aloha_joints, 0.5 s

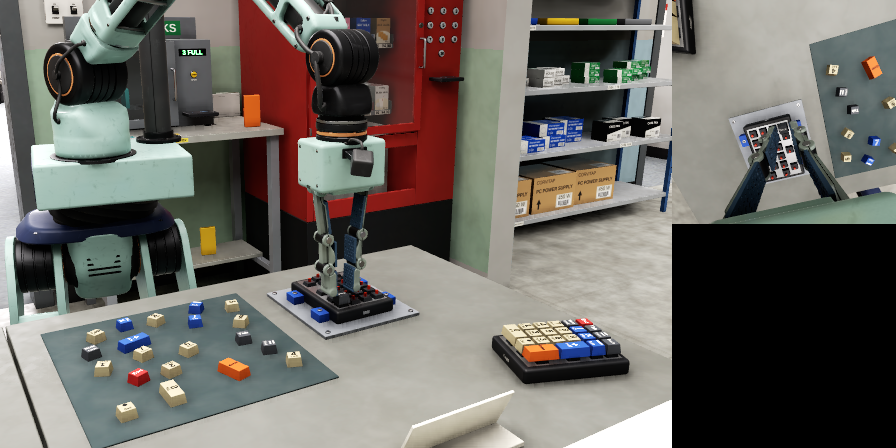R joints -32 47 -11 78 9 55 12, 568 254 63, 1 -1 -100, 14 -99 1, 22. Torso joints 372. Camera 1341 -91 385, -88 38 -28, 40 92 0
[-0.560, 0.827, -0.186, 1.363, 0.155, 0.961, 0.203, 0.16, 0.372]

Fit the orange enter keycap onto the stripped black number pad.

[-0.422, 0.827, -0.154, 1.323, 0.129, 0.999, -0.015, 0.16, 0.372]
